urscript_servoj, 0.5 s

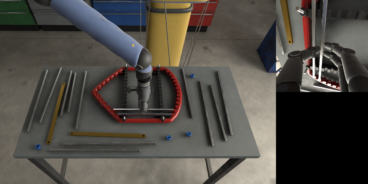R joints 88 37 -126 111 -52 -22 -22, 659 -197 899, 15 2 -99, -99 -2 -15, 8, tips 0 -16 175, 15 15 178, -15 15 178. Torso joints 931. Base. Camera 1266 -232 1881, -59 1 -81, -1 100 1
servoj([1.5327, 0.6445, -2.1911, 1.9352, -0.9024, -0.3822, -0.3839])
rq_move(241)
set_thumb([0.000, -0.016, 0.175])
set_index([0.015, 0.015, 0.178])
set_middle([-0.015, 0.015, 0.178])
set_torso([0.931])
set_base([0.000, 0.000, 0.0000])

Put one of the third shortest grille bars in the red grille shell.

servoj([1.5460, 0.6490, -2.1839, 1.9532, -0.9198, -0.3780, -0.3653])
rq_move(240)
set_thumb([0.000, -0.016, 0.176])
